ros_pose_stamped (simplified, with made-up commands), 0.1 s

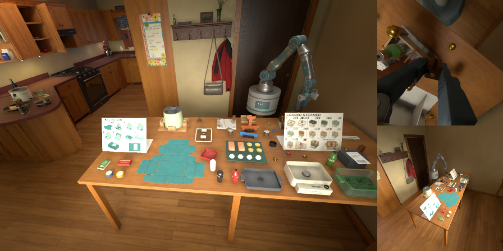R 316 344 942, 1 1 -100, -55 84 0, 27. Base. Camera 1998 -73 1730, -76 -36 -55, -38 92 -7
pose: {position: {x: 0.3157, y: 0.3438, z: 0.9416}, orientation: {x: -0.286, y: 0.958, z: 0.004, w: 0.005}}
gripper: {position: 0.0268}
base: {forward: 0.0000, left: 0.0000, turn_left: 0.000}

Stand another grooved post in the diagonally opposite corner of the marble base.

pose: {position: {x: 0.3023, y: 0.2798, z: 0.9432}, orientation: {x: -0.232, y: 0.973, z: 0.002, w: 0.000}}
gripper: {position: 0.0000}
base: {forward: 0.0001, left: 0.0001, turn_left: 0.000}
